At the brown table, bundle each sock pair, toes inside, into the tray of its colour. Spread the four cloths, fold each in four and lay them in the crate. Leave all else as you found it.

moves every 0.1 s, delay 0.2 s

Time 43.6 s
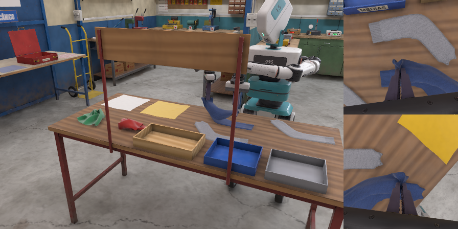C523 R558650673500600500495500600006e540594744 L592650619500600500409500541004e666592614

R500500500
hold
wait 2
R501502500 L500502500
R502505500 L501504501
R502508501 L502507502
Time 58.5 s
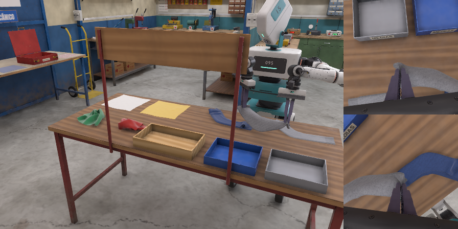C523 R608646628500600500477500597004e557593681 L650647571490597478408499540004e731593593

R538500498 L538500497502500499500
R539502499 L538502498502500499500
R538503498 L538503498502500499500
R538504498 L538503499502500499500
R539504499 L538504499502500499500
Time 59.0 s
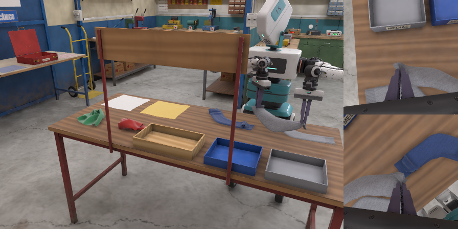C523 R630647626500600500478500598004e570592669 L672647570491598481408500540004e749595598

R535504500 L535504499
R530505500 L530504499501500499500
R523504499 L522503500501500498500
R516503500 L515502500501500499500
R507501500 L508501500501500499500
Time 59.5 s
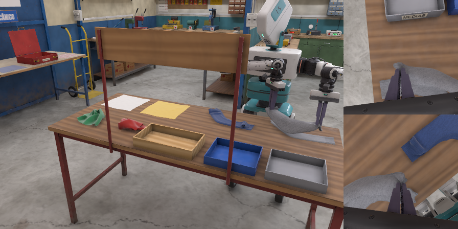C523 R649649625500600500478500598004e584592661 L691649569492598484409499540004e765596607

R502500500
hold
R500500500500500499500
hold
hold
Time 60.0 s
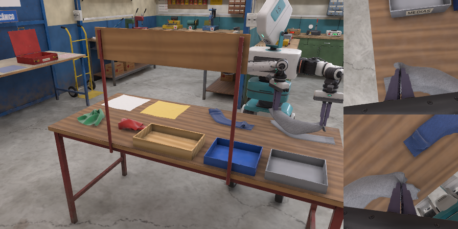C523 R654650625500600500478500598004e588593659 L695650569494599485409500540004e767596609

hold
R500502500 L501502500
R501505501 L501505500
R502508502e502500499 L502508501500500501500
R503510502 L504509503499500501500
